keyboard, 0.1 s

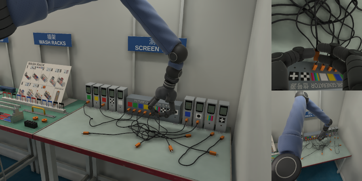R 131 462 1030, -22 96 15, -97 -23 8, 4, tips 0 -15 158, 15 10 159, -15 14 160. Base. Camera 543, 0 30 95, 100 -2 0

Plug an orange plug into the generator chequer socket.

> d3 f7 w10 e5 x4
